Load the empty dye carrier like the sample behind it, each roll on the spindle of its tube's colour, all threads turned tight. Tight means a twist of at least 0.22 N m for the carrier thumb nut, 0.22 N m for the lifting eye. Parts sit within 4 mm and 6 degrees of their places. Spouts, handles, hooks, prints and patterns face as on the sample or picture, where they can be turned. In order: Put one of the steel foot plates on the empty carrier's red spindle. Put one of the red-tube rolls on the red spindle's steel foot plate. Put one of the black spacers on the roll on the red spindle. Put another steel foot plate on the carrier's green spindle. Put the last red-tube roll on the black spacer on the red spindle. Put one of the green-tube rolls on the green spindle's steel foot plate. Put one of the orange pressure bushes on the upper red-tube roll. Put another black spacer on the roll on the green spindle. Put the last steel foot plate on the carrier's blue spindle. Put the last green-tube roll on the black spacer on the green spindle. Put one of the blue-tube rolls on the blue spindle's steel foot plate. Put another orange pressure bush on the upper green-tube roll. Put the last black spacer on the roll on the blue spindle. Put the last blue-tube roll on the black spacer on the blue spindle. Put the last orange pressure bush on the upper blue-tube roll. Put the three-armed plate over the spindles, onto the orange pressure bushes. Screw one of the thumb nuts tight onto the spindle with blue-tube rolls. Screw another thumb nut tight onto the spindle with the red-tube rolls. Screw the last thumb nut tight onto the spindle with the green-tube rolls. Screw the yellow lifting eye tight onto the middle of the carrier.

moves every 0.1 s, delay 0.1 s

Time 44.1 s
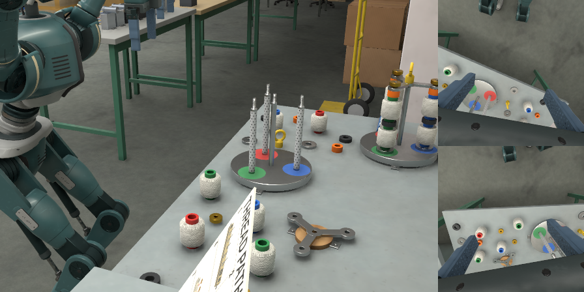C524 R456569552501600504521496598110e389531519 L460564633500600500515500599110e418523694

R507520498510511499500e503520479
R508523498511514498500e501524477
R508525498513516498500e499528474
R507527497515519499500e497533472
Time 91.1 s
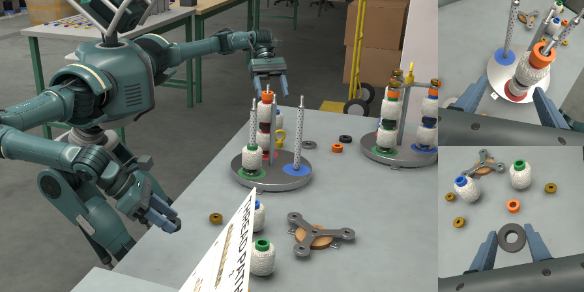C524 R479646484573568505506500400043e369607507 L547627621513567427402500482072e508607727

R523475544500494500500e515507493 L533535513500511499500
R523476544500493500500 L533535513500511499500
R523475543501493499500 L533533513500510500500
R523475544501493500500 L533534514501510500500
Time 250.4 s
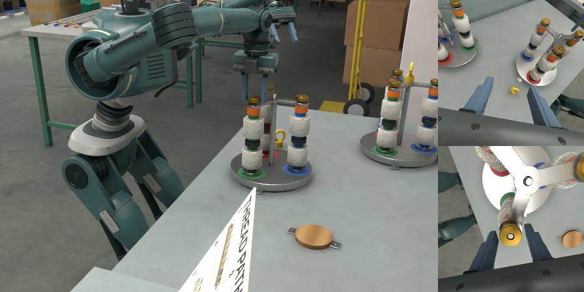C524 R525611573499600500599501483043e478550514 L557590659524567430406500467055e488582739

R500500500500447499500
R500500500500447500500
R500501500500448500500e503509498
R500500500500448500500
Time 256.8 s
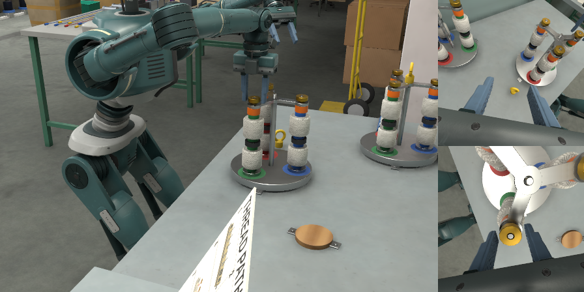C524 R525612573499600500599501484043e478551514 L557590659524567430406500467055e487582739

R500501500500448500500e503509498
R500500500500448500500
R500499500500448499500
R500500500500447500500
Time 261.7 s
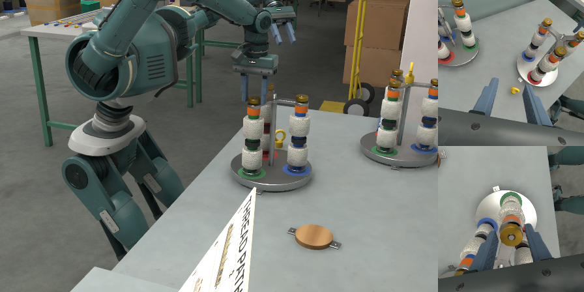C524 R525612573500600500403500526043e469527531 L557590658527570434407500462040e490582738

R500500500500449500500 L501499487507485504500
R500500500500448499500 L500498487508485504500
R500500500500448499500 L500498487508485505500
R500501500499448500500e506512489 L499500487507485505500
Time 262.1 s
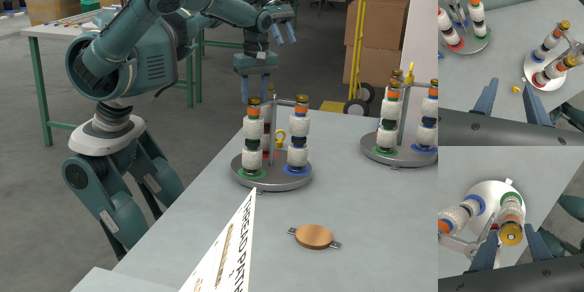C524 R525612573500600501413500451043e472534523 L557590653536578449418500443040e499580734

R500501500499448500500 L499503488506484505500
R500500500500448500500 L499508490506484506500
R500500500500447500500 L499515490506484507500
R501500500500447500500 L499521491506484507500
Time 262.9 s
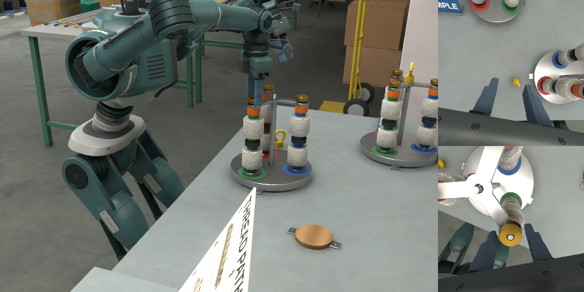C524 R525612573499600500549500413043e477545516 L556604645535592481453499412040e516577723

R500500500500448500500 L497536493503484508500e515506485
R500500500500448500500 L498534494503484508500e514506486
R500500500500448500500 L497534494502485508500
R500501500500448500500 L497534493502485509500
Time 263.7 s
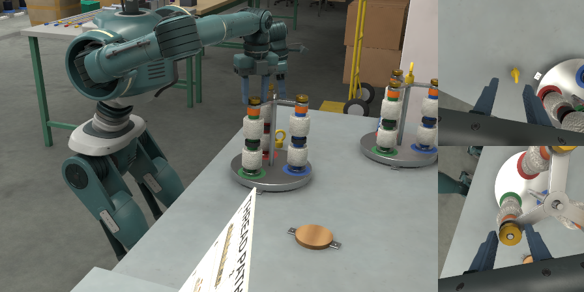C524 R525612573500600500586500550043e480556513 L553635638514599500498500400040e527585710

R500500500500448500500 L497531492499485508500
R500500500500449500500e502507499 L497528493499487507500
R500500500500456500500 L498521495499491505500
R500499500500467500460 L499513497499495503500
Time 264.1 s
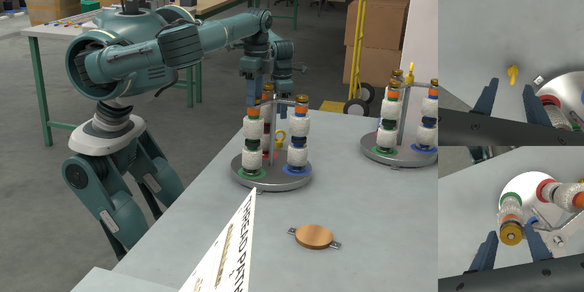C524 R525612573499600500527500596043e481559512 L552648635502600500519500402040e529590706

R500500500500494500460 L499505498
R500501500500520500460 L500501499500499500500
R500500500500538500500
R499500500500547500500e497490501
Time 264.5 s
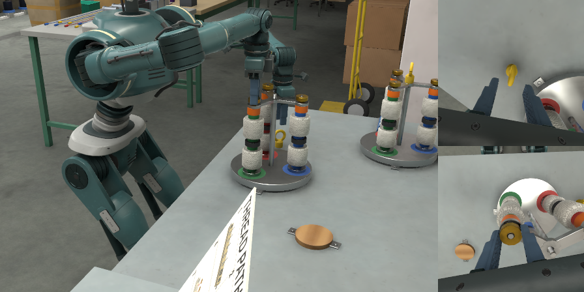C524 R525612573500600500530500595031e481559512 L552650634500600500523500403040e529591706

R499500500500549500500
R499500500500550500500
R500500500500550500500e497489503
R500500500500550500500
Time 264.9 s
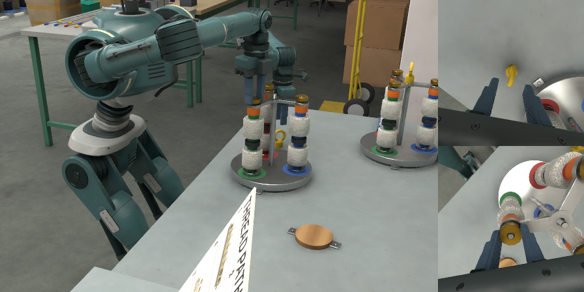C524 R525612573500600500587500550031e479554513 L552650634500600500523500403040e529590706

R500500500500550500500
R500500501501550500500
R500500501501550500500e496488504
R501500501501550500500
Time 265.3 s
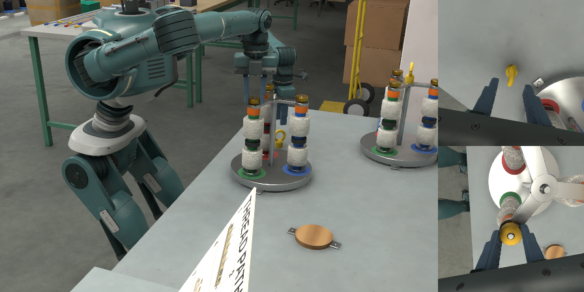C524 R525612573500600500597500477031e478550514 L552650634500600500523500403040e529590706

R501500500501550500500
R501500500501551500500
R501500500500550500500e496487507
R501500500500550500500
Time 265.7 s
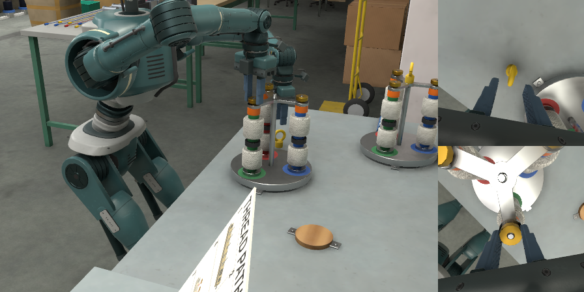C524 R525612573500600500555500416031e476545516 L552650634500600500523500403040e529590706

R501500500501551500500 L500500500
R502500500501551500500
R502500500500551500500e495485509
R502500499500551500500
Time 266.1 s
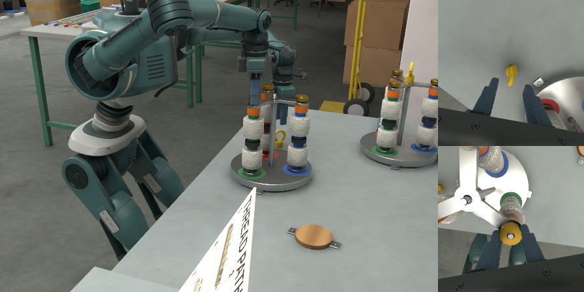C524 R524612573500600500483500401031e474539520 L552650634500600500523500403040e529590706

R502500499500551500500
R501500499500550500500
R501500499500544500500e494486511
R501500499500535500500
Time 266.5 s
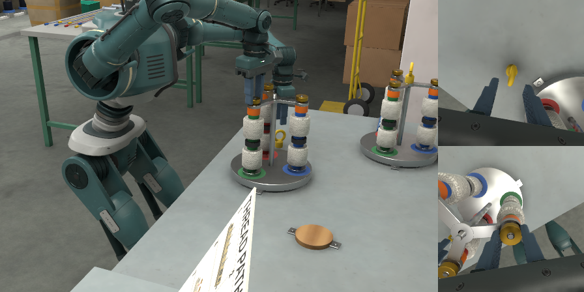C524 R525612573500600500422500438031e472534524 L552650635500600500523500403040e529590706

R501500499500521500500
hold
hold
hold
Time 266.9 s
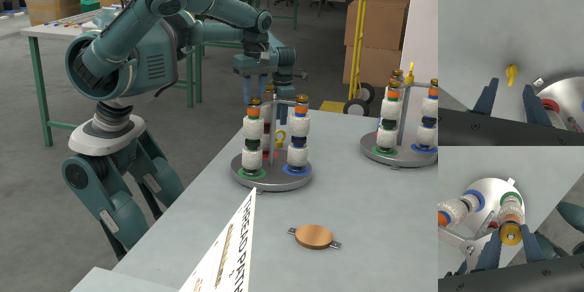C524 R525612573500600500409500458031e472532525 L552650634500600500523500403040e529591706

hold
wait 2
R501500499500512500500
R501500499500522500500
R500500500500527500500
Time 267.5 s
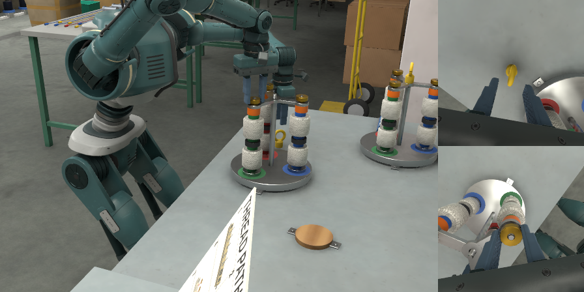C524 R525612573499600500404499473033e471531526 L552650634500600500523500403040e529590706

R500500501500525500500
R500500500500516500500
hold
hold
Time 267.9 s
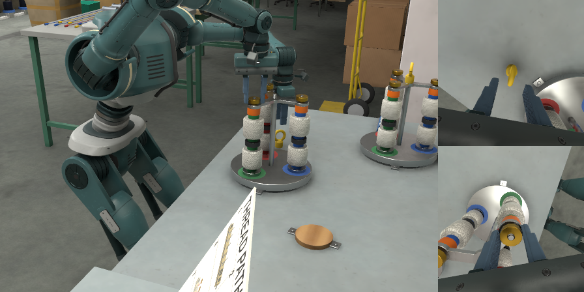C524 R525612573499600500400499496033e471529528 L552650634500600500523500403040e529591706

hold
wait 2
R501500500500501500520 L500507499500501500500
R501498500 L500515499
R500492500 L500525499500501501500
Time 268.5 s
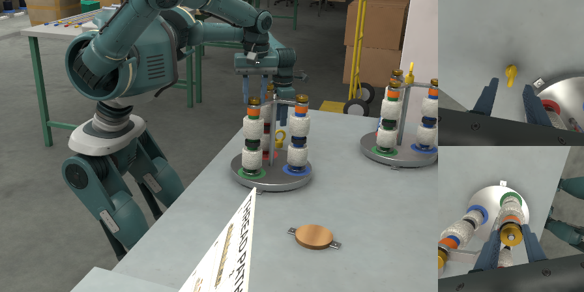C524 R525612573499600500400499497043e470529528 L552653634500600500522500402040e529592706

R499485499500499500500 L499532499e501509496
R496480492500495500500 L499527500
R492479483500490500500 L500517500500500499460
R486484471500485500500 L500508499
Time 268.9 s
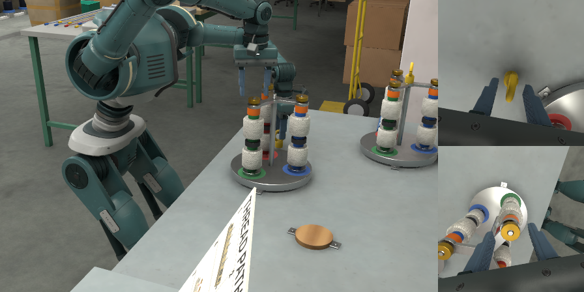C524 R523604569500600500401500489053e466528524 L551664634500600500521500402034e530595704

R480490460500482500500 L500503500
R478492454500481500500 L500501500
R478492453499481500500
R478492454499482500500e465511469
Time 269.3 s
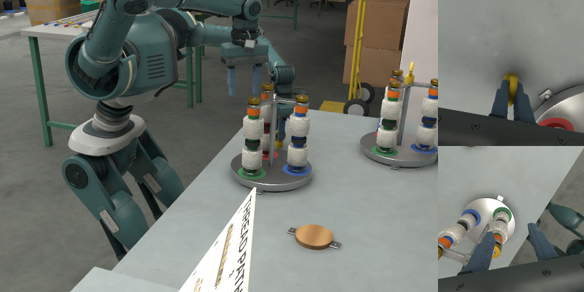C524 R514600550500600500407500462053e453531509 L551665634500600500521500402009e530596704

R478492454500481500500e466518468
R478492455500481500500e468526467
R478492455499482500500 L500499500
R479492455499481501500 L500491500
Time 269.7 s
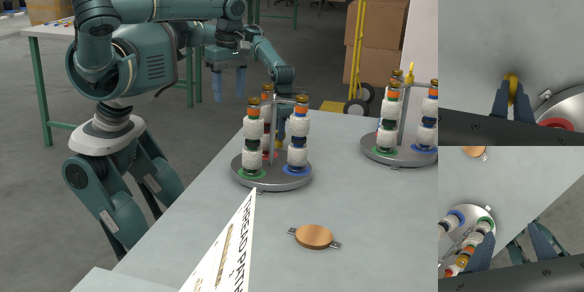C524 R504596530500600500422500438053e437541495 L551665634500600500521500402009e530596704

R480492459499481501500 L500481500500501500500
R485494469500484500500 L500466500500507500500
R491496480500488500500 L500453500500514500500
R496498490 L500447500500520500500
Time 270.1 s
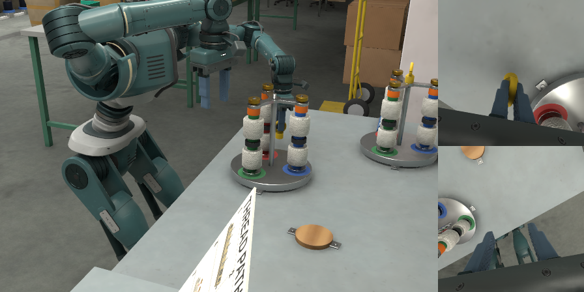C524 R498594517500600501438501422053e429547490 L551654634500600500514500401009e530593705

R499499497499498500500 L500445498500525501500e502478500
L499445495500526501500e504477496
L499446492500526500500e505477491
R500501500 L497448489500526500500
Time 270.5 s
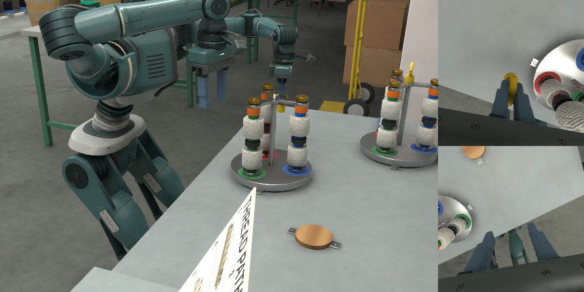C524 R497593516500600500441500420053e427548489 L551628632500600500473500404009e531581704

L497448484500526500500
L495451478500526500500
L493455471500526500500e509471471
L491462463500526500500e506462467
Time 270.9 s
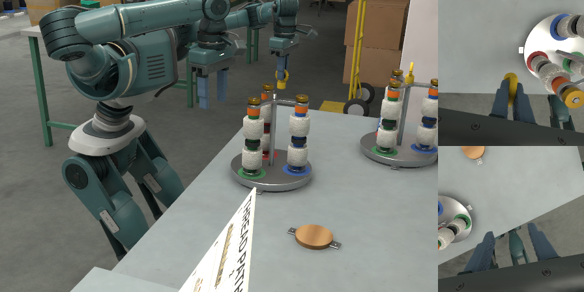C524 R498593516500600500440500420053e427548489 L549606623500600500437500422009e535571694

L490470457500526500500e504463463
L489481452499526500500e504473457
L489492449499526500500e504485455
L488500449500526499500
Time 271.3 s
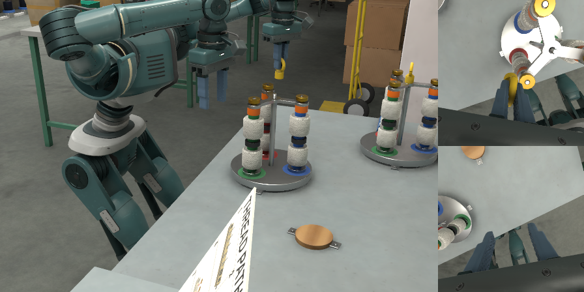C524 R497593516500600500440500420053e428548489 L544597602499600500412499453009e537559675

L489504452500525499500
L491505462499522500500
L494504476499517500500
L497501489499510500500
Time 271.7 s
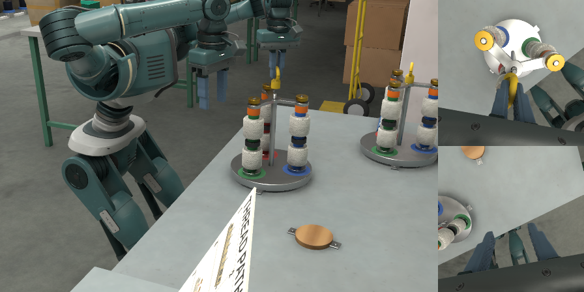C524 R498593515500600500440500420053e427548489 L540599586500600500401500484009e537559659

hold
hold
hold
L501500504501497500500
L503499509501494500500
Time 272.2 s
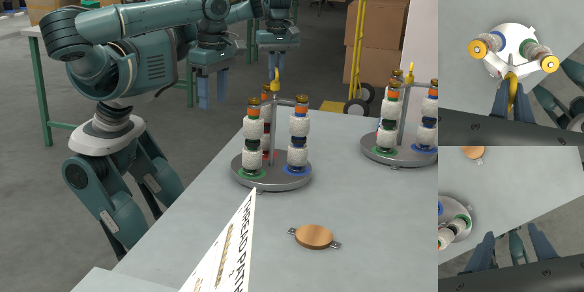C524 R497593516500600500440500420053e427548489 L540599585500600500401500487009e537559659

L505497516502490500500
L507496523503486501500
L509495531504480501500e496487524
L511494537504476502500e494485530
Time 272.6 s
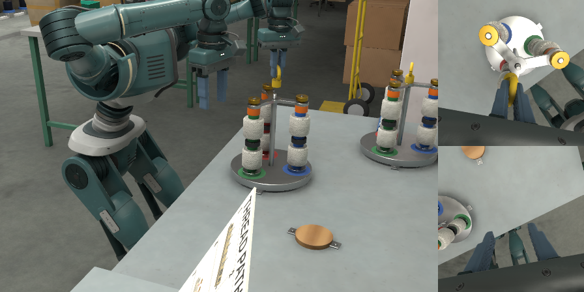C524 R497593516500600500440500420053e427548489 L542598593499600503405500469009e537557667

L511496540504473502500e495492530
L510502540505472503500e496499529
L509516535505473504500
L508530529504473504500
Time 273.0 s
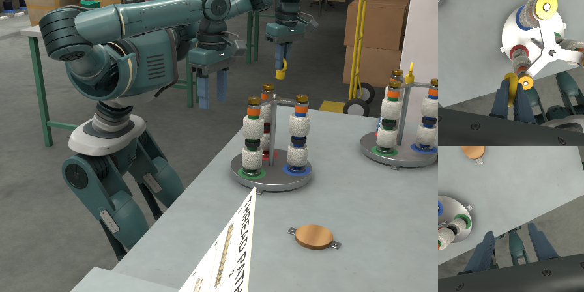C524 R497593516500600500440500420053e427548489 L547598610493599508425500434009e535556680

L506540523503475504500
L505545520503475504500
L504548519503476504500
L504547518502477504500
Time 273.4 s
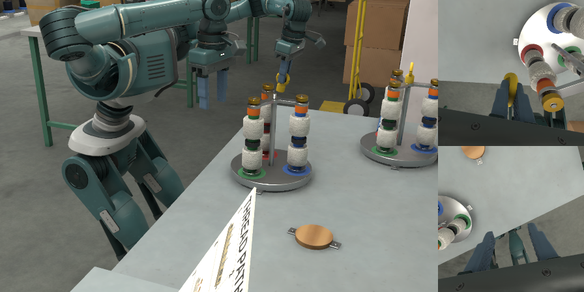C524 R497593516500600500440500420053e427548489 L550616620483598508456500410009e536565688

L504548518501476504500
L505547518501476504500
L505546517501476504500
L505547517500476504500
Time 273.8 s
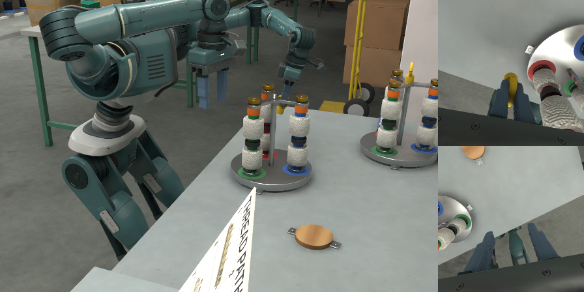C524 R498593516500600500440500420053e427548489 L551635627476597503486500401009e535573694

L504544515500479504500
L503541512500483503500
L503537507500490501500
L501534503500496501500
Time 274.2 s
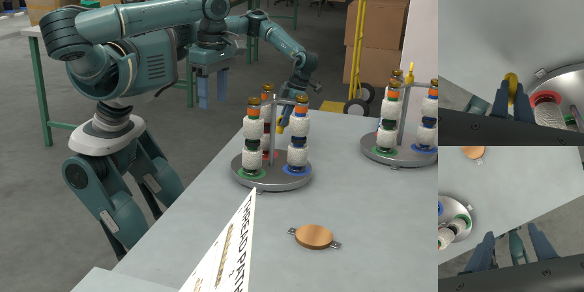C524 R498593516500600500440500420053e427548489 L553657634470595494520501402009e533584700

L500524501
L500515500499500500531
L501506500
L500503500
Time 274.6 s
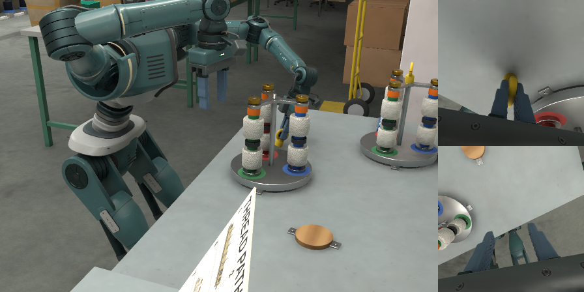C524 R497593516500600500440500420053e427548489 L553666635469595493522500402019e534588699

hold
hold
hold
hold
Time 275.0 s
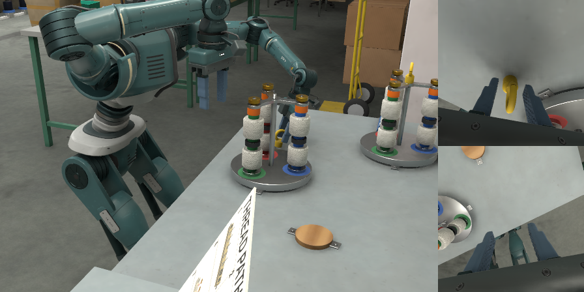C524 R497593516500600500440500420053e427548489 L553666634470595493522500402040e534588698

hold
L500499500501500499500
L499496500501500497500
L499492500501500495500
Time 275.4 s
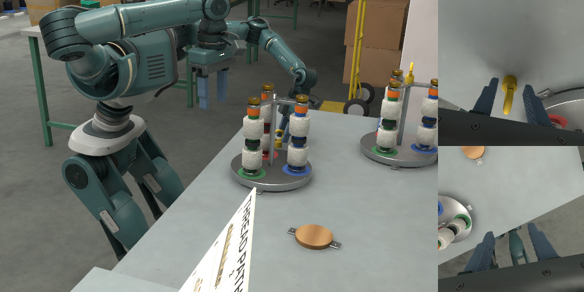C524 R497593516500600500440500420053e427548489 L553666634471595494522500402040e534587699

L499484500502500491500
L498477499503500487500
L497473499503500485500
L497474500503500486500
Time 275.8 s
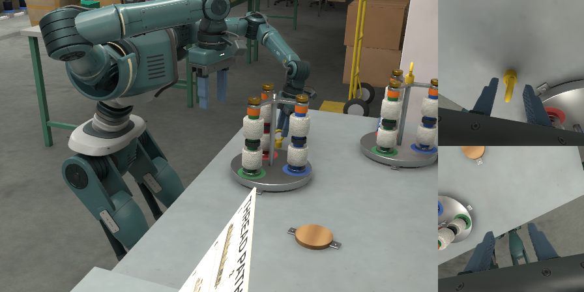C524 R497593516500600500440500420053e427548489 L552658634486599497522500402040e532581703

L498481500503500490500
L499488500502500494500
L500495500501500497500
hold
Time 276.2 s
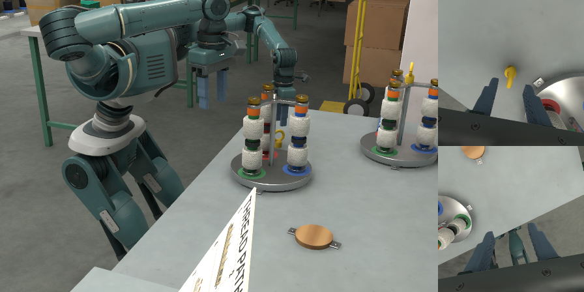C524 R497593516500600500440500420053e428548489 L552650634500600500522500402040e531578704

hold
L499507499e501500499
L497515499499499501500e501502499
L497525499
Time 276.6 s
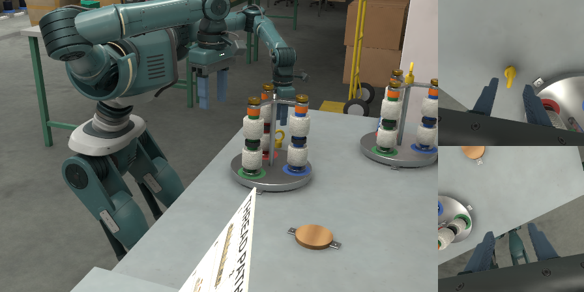C524 R497593516500600500440500420053e427548489 L551652634500600500522500402040e531579704

L498532500500499500500
L499527500
L500518500500500500460
L500509500
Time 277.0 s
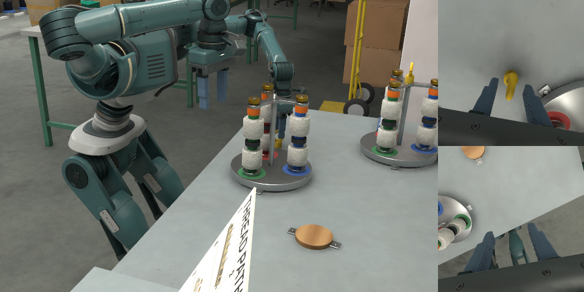C524 R498593516500600500440500420053e427548489 L550664634499600500523500403040e532583702

hold
L500500500
hold
hold
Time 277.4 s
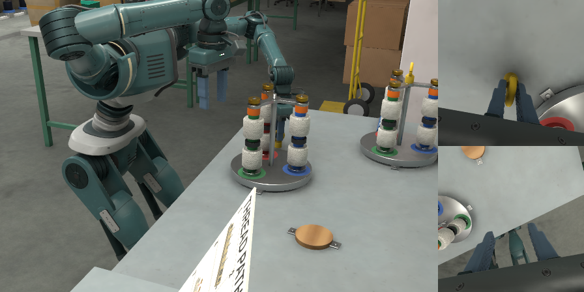C524 R497593516500600500440500420053e427548489 L550665634499600500523500403009e532584702

hold
hold
L500498500
L500491500
L500481500500501500500
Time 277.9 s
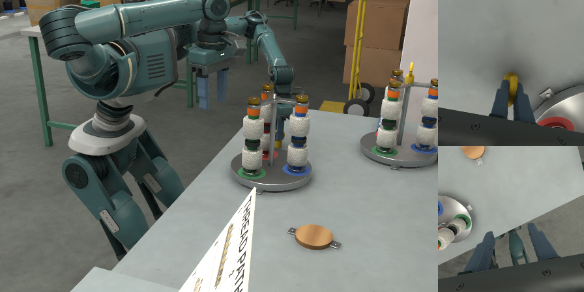C524 R498593516500600500440500420053e427548489 L550664634499600499523500403009e532583702

L500466500500507500500
L500453499500514500500
L500446499500520500500e495477505
L499445498500524500500e496478502
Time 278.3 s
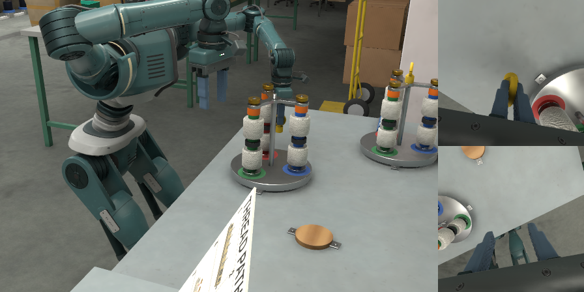C524 R497593516500600500440500420053e428548489 L551645634500600499504499400009e530576705

L499446496500526500500e497480500
L499446493500527500500e499480496
L498447488500527500500e501480491
L496449484500527500500e503479485
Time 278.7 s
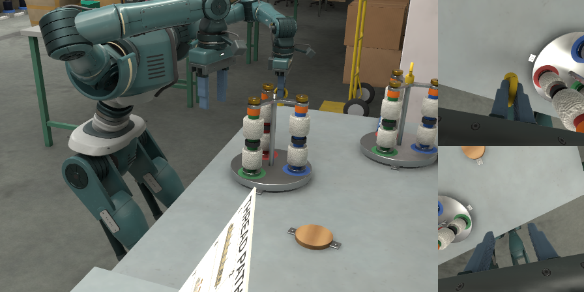C524 R497593516500600500440500420053e428548489 L550622631500600499465499406009e529567703

L495451478500527500500
L494454471500527500500
L492462464500526500500
L491471457500526500500
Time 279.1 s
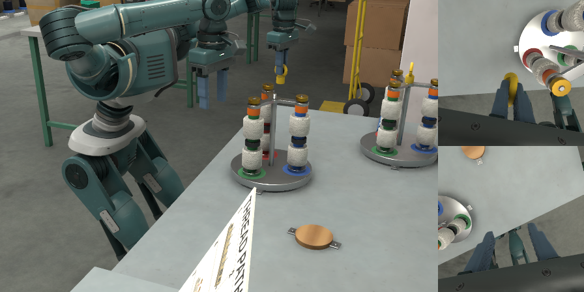C524 R497593516500600500440500420053e428548489 L547602618500600500430500428009e532558691

L490482452500526500500
L489492449500526500500
L489500449500526500500
L489505451499526500500e503499454
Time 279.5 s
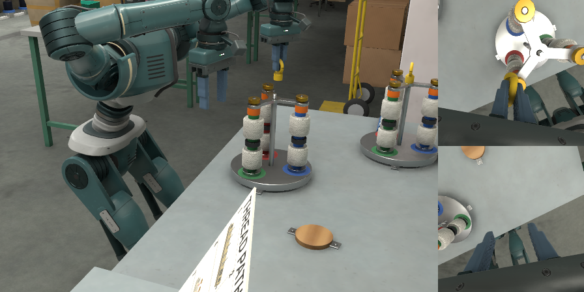C524 R497593516500600500440500420053e428548489 L542597597500600501408500461009e536555670

L492505463499522500500
L495503476499517500500
L498502489499510500500
L500501497
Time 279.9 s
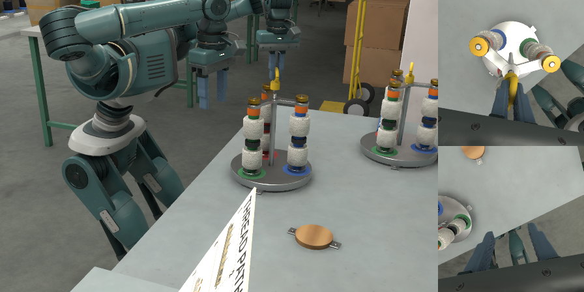C524 R497593516500600500440500420053e427548489 L540599585499600500401499487009e536556659

hold
hold
L500503500
L500506501501500499500
L500508501
